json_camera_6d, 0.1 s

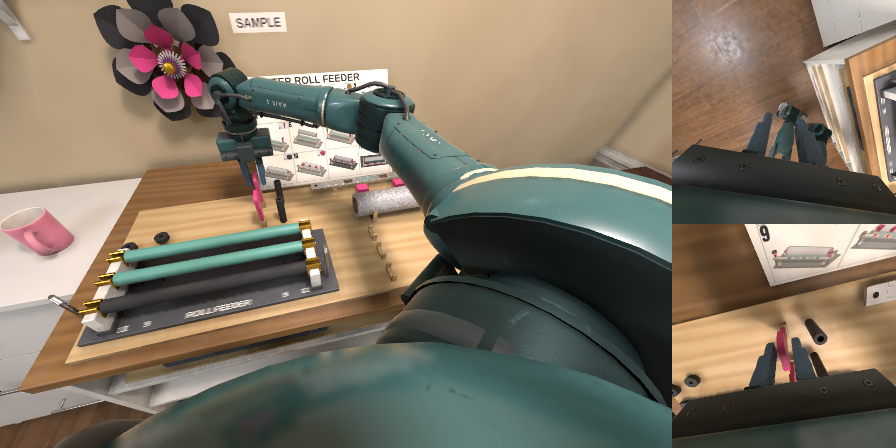R -201 -111 610, 0 70 71, 97 -17 17, 22. L -447 245 102, 0 70 71, 42 -64 64, 32. Base. Head -45 45. Camera 1296, 0 -71 -71
{"right": {"position": [-0.201, -0.111, 0.610], "rotation": [-0.237, -0.689, 0.684, 0.971, -0.170, 0.166], "gripper": 0.022}, "left": {"position": [-0.447, 0.245, 0.102], "rotation": [-0.907, -0.300, 0.295, 0.421, -0.643, 0.640], "gripper": 0.032}, "base": [0.000, 0.000, 0.000], "head": [-0.785, 0.787]}

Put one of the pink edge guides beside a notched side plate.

{"right": {"position": [-0.201, -0.111, 0.609], "rotation": [-0.233, -0.690, 0.685, 0.972, -0.167, 0.163], "gripper": 0.022}, "left": {"position": [-0.447, 0.245, 0.101], "rotation": [-0.907, -0.300, 0.295, 0.421, -0.643, 0.640], "gripper": 0.032}, "base": [0.000, 0.000, 0.000], "head": [-0.783, 0.787]}
